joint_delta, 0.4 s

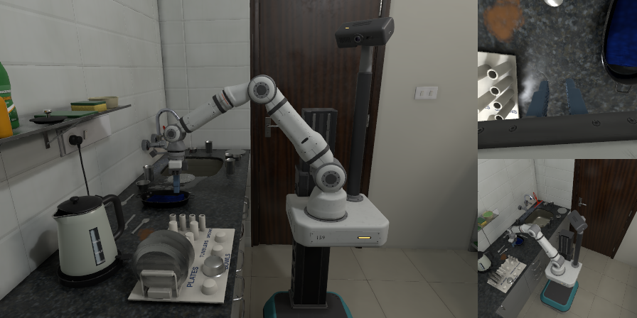R joints 96 33 88 8 58 -18, 27 -588 967, 11 -2 -99, -98 -14 -11, 24. Torso joints 468. Base. Camera 1129 -304 1419, -96 -3 -29, -3 100 -2

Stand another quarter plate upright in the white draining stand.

R580550446406478437500 B500500500
